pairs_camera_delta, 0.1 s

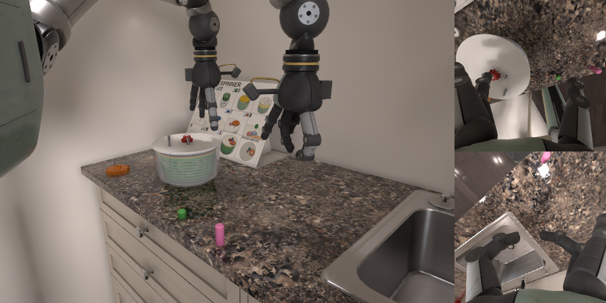R 123 6 576, 1 95 31, -22 -30 93, 30, tips 0 -25 129, 23 103 129, 0 22 131, -23 102 130. L -53 -90 857, 2 95 33, 28 31 -91, 126, tips 0 76 145, 23 -103 129, 0 -74 147, -23 -102 129. Base. Camera 386, -2 -95 -31

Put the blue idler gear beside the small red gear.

R: position x=+0 y=+0 z=+0 grip=+1 thumb thumb_x=+0 thumb_y=+0 thumb_z=+0 index index_x=+0 index_y=+0 index_z=+0 middle middle_x=+0 middle_y=+0 middle_z=+0 ring ring_x=+0 ring_y=+1 ring_z=-1 | L: position x=-12 y=-11 z=+36 rotation rx=-0.3 ry=-9.0 rz=-2.9 grip=-8 thumb thumb_x=+0 thumb_y=-8 thumb_z=+0 index index_x=+0 index_y=+0 index_z=+0 middle middle_x=+0 middle_y=+8 middle_z=+0 ring ring_x=+0 ring_y=+0 ring_z=+0 | base forward=+0 left=+0 turn_left=+0.0
